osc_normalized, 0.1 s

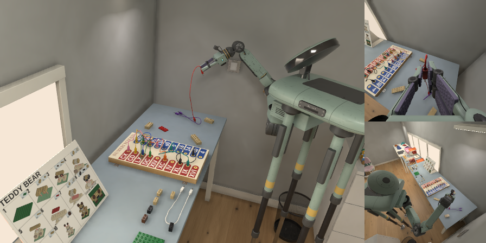R 773 68 1184, 41 70 -59, 86 -51 -1, 11. Base. Camera -531 1322 1749, 67 -57 -47, -62 -78 7

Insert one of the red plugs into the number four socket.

[0.039, -0.005, 0.093, 0.091, -0.035, 0.058, 0.99, 0.000, 0.000, 0.000]
